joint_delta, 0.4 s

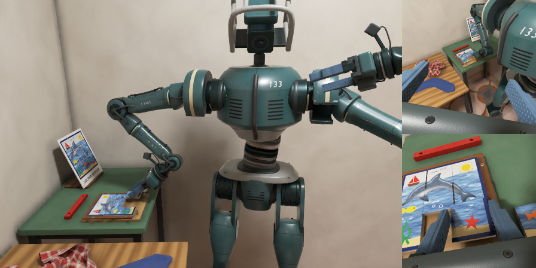R joints 6 83 -93 133 -10 -104 -13, 108 -480 868, 21 -79 -57, -97 -25 0, 55. L joints 52 51 -6 114 -39 91 -49, 309 179 1329, -23 -92 -32, -89 33 -32, 110. Torso joints 478. Base. Camera 1142 101 1425, -93 -26 -27, -27 96 -3

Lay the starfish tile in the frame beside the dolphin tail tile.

R494483497471492511505491 B500500500
